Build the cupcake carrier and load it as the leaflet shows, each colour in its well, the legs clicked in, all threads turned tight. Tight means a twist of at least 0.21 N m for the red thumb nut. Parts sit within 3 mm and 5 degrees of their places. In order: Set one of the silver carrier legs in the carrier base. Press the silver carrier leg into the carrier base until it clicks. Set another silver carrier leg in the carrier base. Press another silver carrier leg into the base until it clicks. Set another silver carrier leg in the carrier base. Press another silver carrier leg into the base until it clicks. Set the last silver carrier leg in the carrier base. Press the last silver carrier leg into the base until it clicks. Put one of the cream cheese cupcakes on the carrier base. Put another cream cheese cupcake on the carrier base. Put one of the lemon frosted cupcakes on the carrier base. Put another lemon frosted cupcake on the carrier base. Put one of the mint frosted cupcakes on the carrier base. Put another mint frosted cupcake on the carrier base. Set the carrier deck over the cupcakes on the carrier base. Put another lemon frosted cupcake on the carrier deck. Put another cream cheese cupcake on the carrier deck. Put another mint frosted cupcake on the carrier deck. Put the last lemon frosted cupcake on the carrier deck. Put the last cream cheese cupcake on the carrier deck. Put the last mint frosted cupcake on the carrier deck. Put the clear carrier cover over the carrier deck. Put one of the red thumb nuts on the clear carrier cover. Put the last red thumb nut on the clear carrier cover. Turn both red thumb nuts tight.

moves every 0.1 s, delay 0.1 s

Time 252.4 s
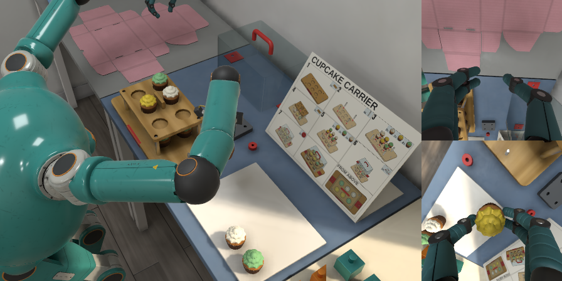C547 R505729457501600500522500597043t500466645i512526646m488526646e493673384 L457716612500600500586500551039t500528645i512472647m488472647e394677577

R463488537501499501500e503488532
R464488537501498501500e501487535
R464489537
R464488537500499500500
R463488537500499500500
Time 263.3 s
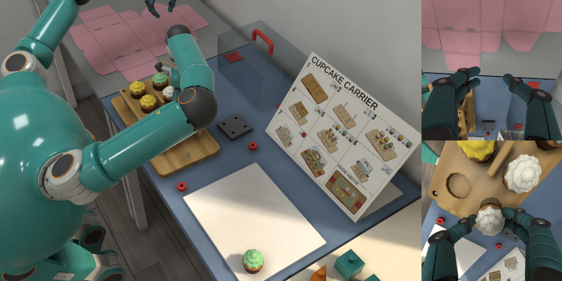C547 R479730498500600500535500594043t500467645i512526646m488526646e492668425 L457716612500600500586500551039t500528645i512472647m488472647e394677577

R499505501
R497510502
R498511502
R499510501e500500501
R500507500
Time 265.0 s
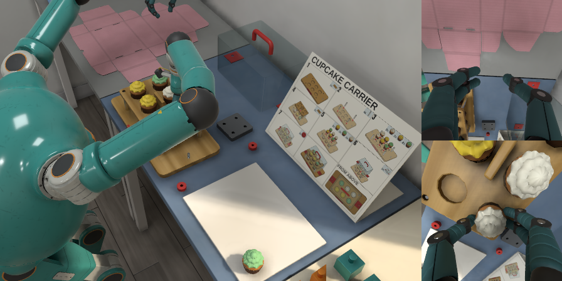C547 R478735499500600500535500594049t500463645i512529647m488529647e492669427 L457716612500600500586500551039t500528645i512472647m488472647e394677577

R501469498t500481500i500522500m500522500
R505462489500497500500t500482500i500522500m500522500
R509465478500495500500t500490500
R515480464500493500500e502493464
R519495455499491499500
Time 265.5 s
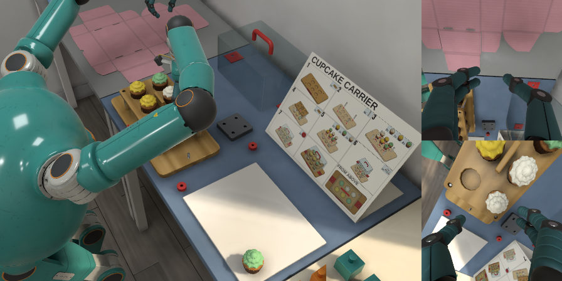C547 R482719490500600501528499596093t500444645i512554647m488554647e492664416 L457716612500600500586500551039t500528645i512472647m488472647e394677577

R520504451499490499500
R520509451500490500500i500501500m500501500
R520510452500490500500e500511451
R521510452499491500500e496510453
R520509452499491500500
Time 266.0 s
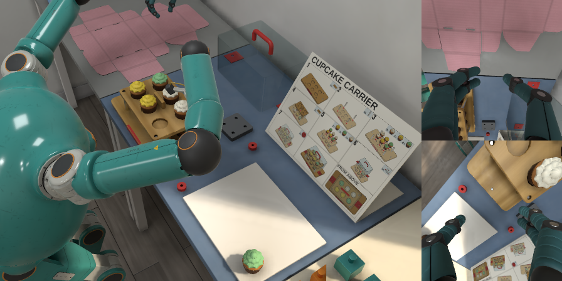C547 R493723463500600501510499599094t500444645i512555647m488555647e492670389 L457716612500600500586500551039t500528645i512472647m488472647e394677577

R520510452499490500500
R520510451499490499500
R520510451499490499500
R520509452499490500500
R520509452499491500500
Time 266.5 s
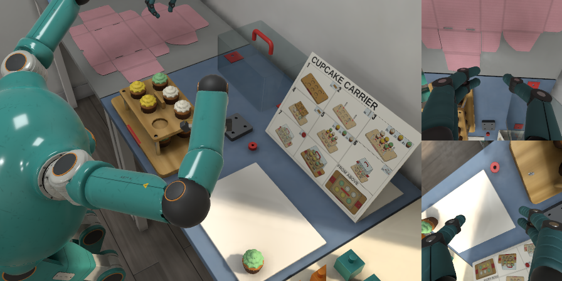C547 R503729436500600500491500600094t500444645i512555647m488555647e485678365 L457716612500600500586500551039t500528645i512472647m488472647e394677577

R520509451500491499500
R519510451500490499500
R519510452499490500500
R520509452499490500500
R520509451499490500500
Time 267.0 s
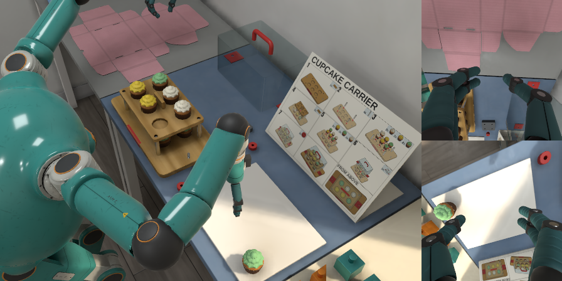C547 R512734413500600501475499597094t500444645i512555647m488555647e475683351 L457716612500600500586500551039t500528645i512472647m488472647e394677577

R520510451499490499500
R519510452499490499500e483508485
R518510454499491500500e486508488
R516510461499492500500e490505492
R512510470499494500500
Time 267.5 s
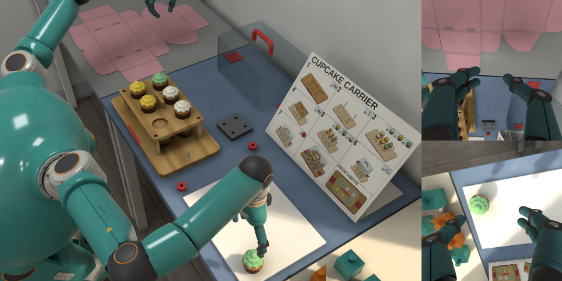C547 R523740385500600500456500590094t500444645i512555647m488555647e464687341 L457716612500600500586500551039t500528645i512472647m488472647e394677577

R506505484
R502501495500499499500
hold
hold
R499515501t500505500i500496500m500497500
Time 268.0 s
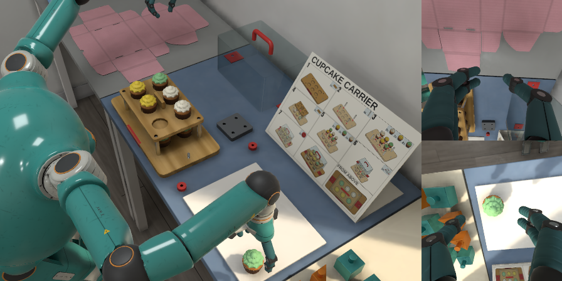C547 R524741381500600500454500589094t500444645i512555647m488555647e463687340 L457716612500600500586500551039t500528645i512472647m488472647e394677577

R498530501t500513500i500489500m500489500
R498533500i500488500m500489500
R500529500i500488500m500489500
R500520500t500504500i500488500m500488500
R500510500500500500500t500503500i500488500m500488500
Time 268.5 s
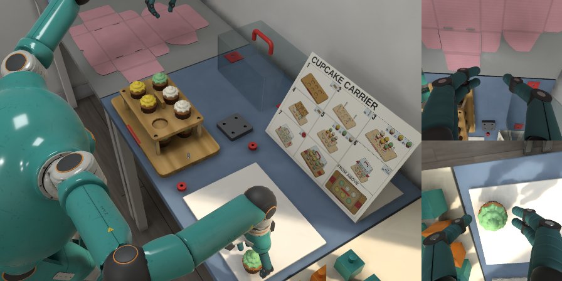C547 R524756381500600500454500589067t500457646i512540647m488541647e463687340 L457716612500600500586500551039t500528645i512472647m488472647e394677577

Rt500505500i500488500m500488500
Rt500510500i500490500m500489500
Rt500512500i500495500m500495500
R500497500t500512500i500496500m500496500
R499483503500499500500t500501499i500496499m500497499
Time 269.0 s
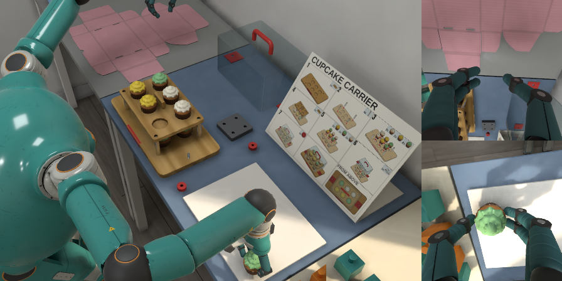C547 R524757381500600500454500589048t500465646i512529647m488530647e463687340 L457716612500600500586500551039t500528645i512472647m488472647e394677577

R496470508500498500500t500502499i500493498m500493498
R487471522500495500500
R478479537500491500500t500506499i500494499m500493499
R473486545499489500500t500507499m500495500
R472490546500488501500
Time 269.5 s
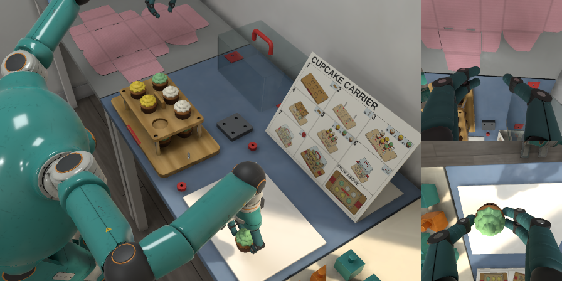C547 R516744395501600500443501582046t500464646i512526646m488527647e465686342 L457716612500600500586500551039t500528645i512472647m488472647e394677577

R472491546500488501500
R473491547500489501500
R473491547501489501500
R472491547501488501500
R472491547501488500500e524490529
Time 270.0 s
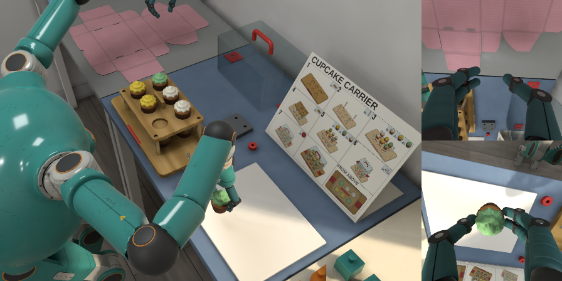C547 R502739418500600499428500570044t500465646i512526646m488527647e473684349 L457716612500600500586500551039t500528645i512472647m488472647e394677577

R472491547500489500500e524486532
R472490547501489500500e523485537
R472491547501488501500e522485540
R472491546501488501500t500506499i500496499m500495498
R472491547501488501500
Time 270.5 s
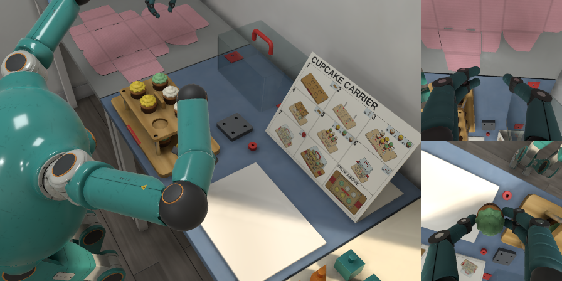C547 R486734446500600500413501550043t500466645i512525646m488526647e488675372 L457716612500600500586500551039t500528645i512472647m488472647e394677577

R471491547500488501500
R471491546500489501500e510484552
R472491546501489500500e505484552
R471491546501488500500e502488553
R471492546501488501500e499491554
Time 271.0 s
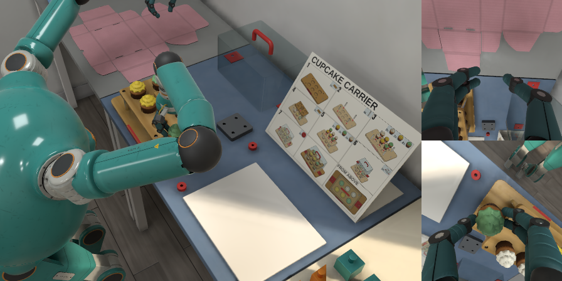C547 R471729471501600499405501530042t500466645i512525646m488525646e494667402 L457716612500600500586500551039t500528645i512472647m488472647e394677577

R473495545500489501500e496493552
R479503535501491500500e496498541
R485512523501494500500e498504528
R493509511e499503513
hold
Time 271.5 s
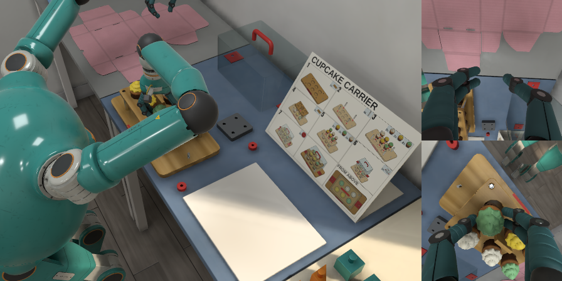C547 R461731488500600499401500517042t500466645i512525646m488525646e492667421 L457716612500600500586500551039t500528645i512472647m488472647e394677577

R500500500
hold
R500501500
R499505501
R498509501
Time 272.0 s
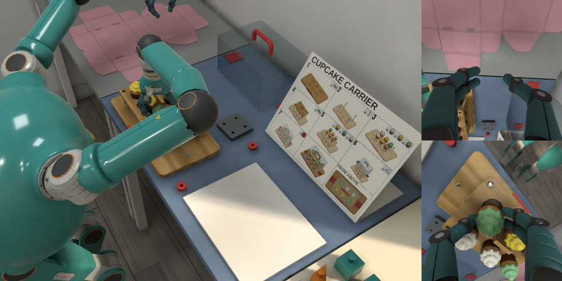C547 R461732488500600500401500517042t500466645i512525646m488525646e492667421 L457716612500600500586500551039t500528645i512472647m488472647e394677577

R499510501
R500509500
R500506500
R500504500
hold
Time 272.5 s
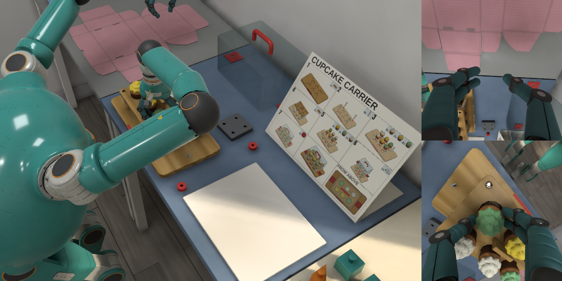C547 R461735488500600500401500517041t500467645i512525646m488525646e493669422 L457716612500600500586500551039t500528645i512472647m488472647e394677577

hold
hold
R500501500t500502500i500498500m500498500 L513499491502500496500
R500502500t500499500i500500501m500499500 L526497482505500492500
Rt500498500i500502500m500502500 L534495475507500490500
Rt500497500i500503500m500503500 L538495472507500488500
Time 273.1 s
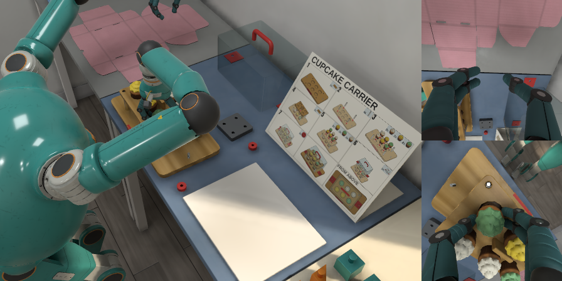C547 R461736488500600500401500517042t500466645i512525647m488525646e493669422 L464715607507600505586491551039t500529645i512472647m488472647e393676577

R500499500t500496500i500504500m500504500 L540495471507500487500
R500495500t500492500i500512500m500511500 L541496471507500487500
R500481500500499500500t500485500i500519500m500518500 L541496470507500487500
R502467499t500479500i500525500m500525500e494485492 L541496470508500487500
R510460491503495500500t500479500i500526500m500525500e496486479 L540495471508500487500
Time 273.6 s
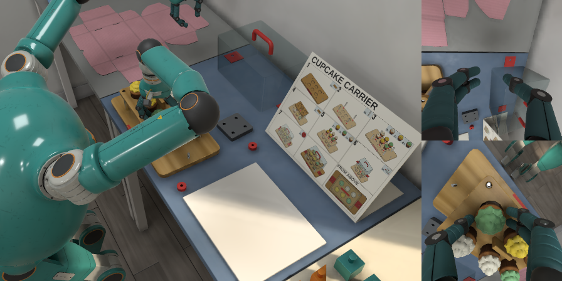C547 R461731488500600500401500516069t500454646i512540647m488540646e492666421 L487712591530593518580464548039t500529645i512472647m488472647e397675574

R518462481506489499500m500519500e501493463 L540496470507500488500
R528472471509484499500t500492500e505504447 L541496470507500488500
R535482464511480500500e505514435 L541496470508500487500
R539487460511478501500i500502500e501520431 L541496470508500487500
R539487460511477502500t500501500e495521435 L541495470508500487500
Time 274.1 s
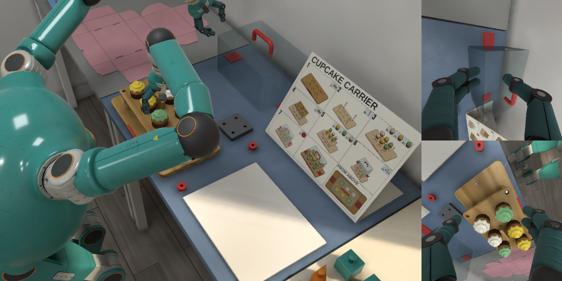C547 R474715475498599515401500489110t500435646i512562647m488563647e493669391 L509710575551580531569440541040t500529645i512472647m488472647e408674567

R539487461511477503500t500501500 L541496471508500487500
R538488462511478503500 L539497473508501487500e523500479
R532490467509482503500 L533498477506501489500
R524492475507486503500 L525497482505500492500
R513496487504491502500 L513498491
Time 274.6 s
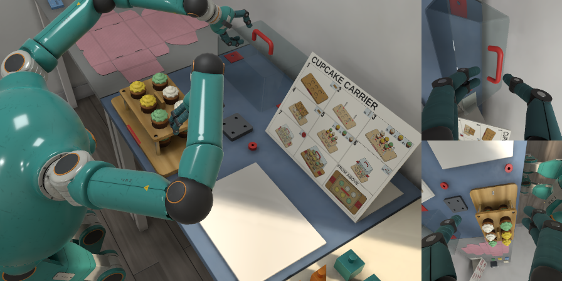C547 R492709455483593531412500453110t500436646i512563647m488563647e487678368 L530707560567563540554422532040t500529645i512472647m488472647e419675556

L504500497501500498500
R500500501
hold
L501501502
L508505509
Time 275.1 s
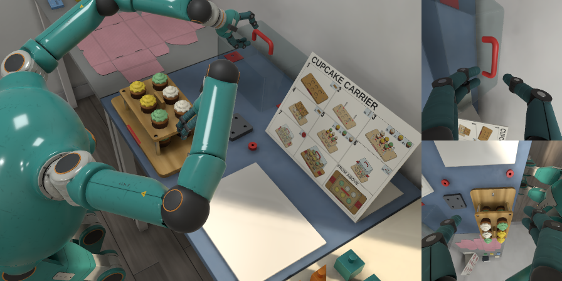C547 R494708453480593532415500448110t500436646i512563647m488563647e487679367 L532707559569560541551420531040t500529645i512472647m488472647e420675556

L515511518500499500500
L518515520
L519515518500499500500
L517514514
L514513510
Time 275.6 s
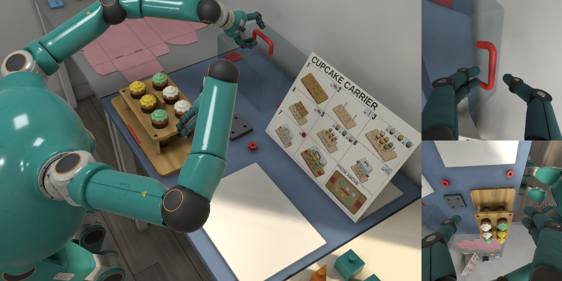C547 R494708453480593532415500448110t500436646i512563647m488563647e487679367 L541713568568560542551420532040t500529645i512472647m488472647e427683551

L509508506
hold
hold
hold
Lt500497500i500504500m500504500
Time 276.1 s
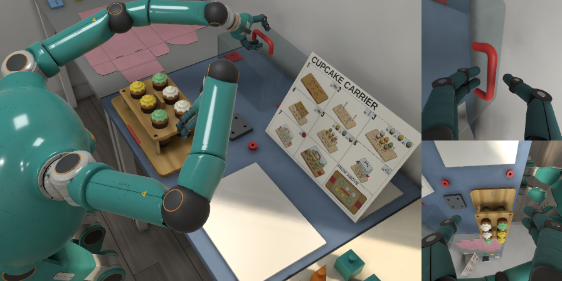C547 R494708453480593532415500448110t500436646i512563647m488563647e487679367 L544716570568560542551420532040t500529645i512472647m488472647e429686549

Lt500496500i500505500m500505500
Li500505500m500505500
Lt500496500i500505500m500505500
Lt500496500i500505500m500505500
Lt500496500i500505500m500505500
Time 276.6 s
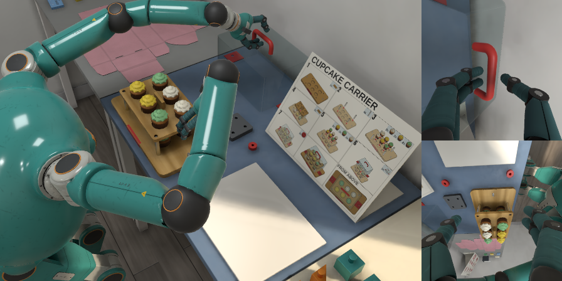C547 R494708453480593532415500448110t500436646i512563647m488563647e487679367 L544716570568560542551420532027t500523645i512479647m488479647e429686549

Lt500496500i500505500m500505500
Lt500496501i500505500m500505500
Lt500496501i500505500m500505500
Lt500496500i500505500m500505500
L500500500t500494500i500501500m500500499
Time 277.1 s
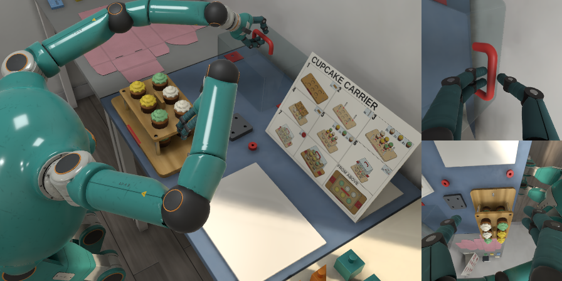C547 R494708453480593532415500448110t500436646i512563647m488563647e487679367 L544716570568560542551420532015t500517646i512485647m488485647e429686549

Lt500494500m500499500
Lt500496498i500505498m500505498
Lt500489494i500513495m500513496
Lt500481489i500520492m500520492
Lt500477488i500520491m500520491
L499497499m500519492
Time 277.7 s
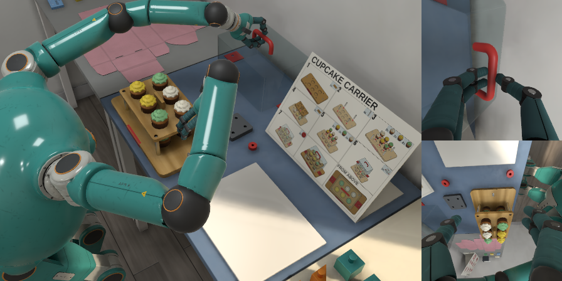C547 R494708453480593532415500448110t500436646i512563647m488563647e487679367 L544716570568560542551420532010t500514645i512487646m488486646e429686549

L496484498
L492470496t500478489
L481464492t500479489
L470469487
L465472486
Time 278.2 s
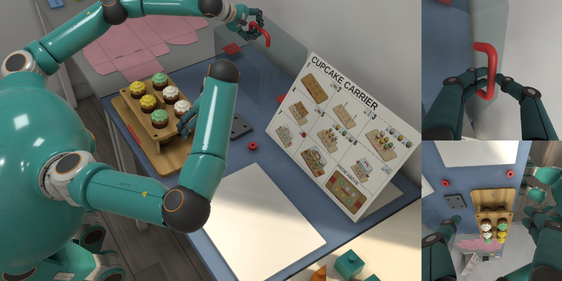C547 R494708453480593532415500448110t500436646i512563647m488563647e487679367 L536704566568560542551420532010t500513645i512486647m488486647e423677554

L465475485
L465476483e473476513
L465476482
L466475481
L466476481
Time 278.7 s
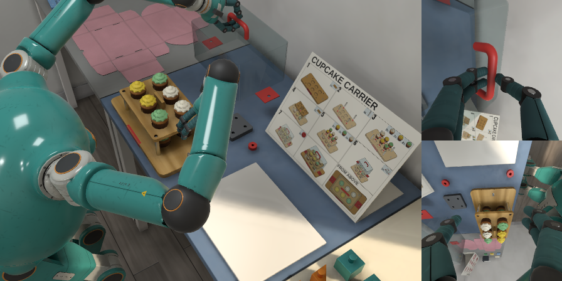C547 R494708453480593532415500448110t500436646i512563647m488563647e487679367 L517692558568560542551420531010t500513645i512486647m488486647e408665561

L467475480
L467475480
L467475479e480483500
L468476479e481483498
L468476478e484486498
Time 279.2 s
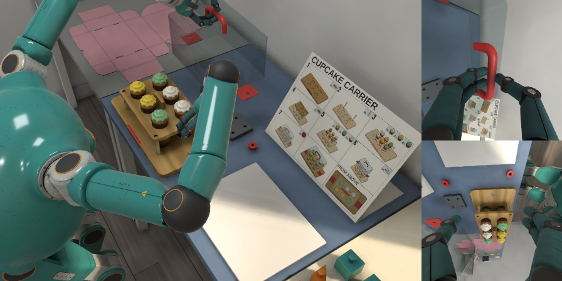C547 R494708453480593532415500448110t500436646i512563647m488563647e487679367 L499679547568560542551420531010t500513645i512486647m488486647e397657562

L468477477e489493501
L468480475e493496501
L467486474i500520491m500520491e495498502
L467491472e495497500
L467496471e494493497
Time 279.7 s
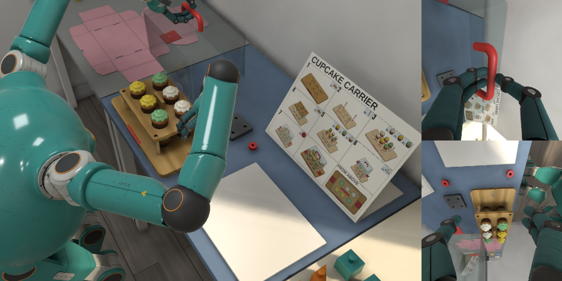C547 R494708453480593532415500448110t500436646i512563647m488563647e487679367 L481671533568560542551420531010t500513645i512486647m488486647e393654563

L467498470e493490494
L467498469e493487492
L468499469
L469499469
L473503472500501501500
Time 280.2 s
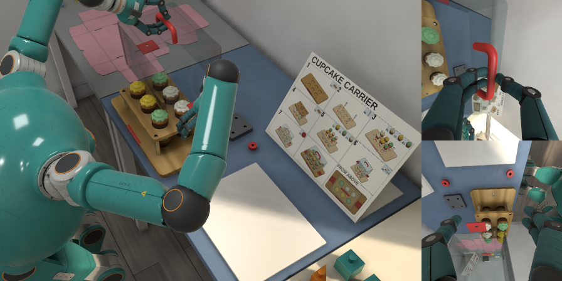C547 R494708453480593532415500448110t500436646i512563647m488563647e487679367 L465671519568560542551420531010t500513645i512486647m488486647e390649560

L479505477
L489504487
L496501496
hold
hold
